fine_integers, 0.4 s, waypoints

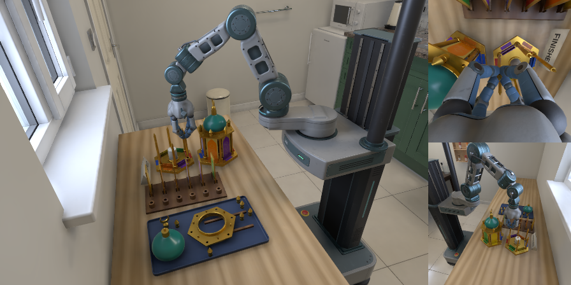R 544 -196 152, 0 0 -100, 68 -73 0, 2, tips 0 -11 155, 10 0 156, 0 10 156, -11 0 156. Base. Camera 665 800 730, -20 -82 -54, -96 28 -7
54422,-19632,15177,-29219,-11490,-33,219,0,-1092,15531,1036,0,15628,0,1027,15621,-1084,0,15637,0,0,0

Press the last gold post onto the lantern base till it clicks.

54421,-19746,14173,-29224,-11483,-39,0,0,2246,12830,-3826,0,10347,0,-3839,10346,3872,0,10268,-1,0,-2
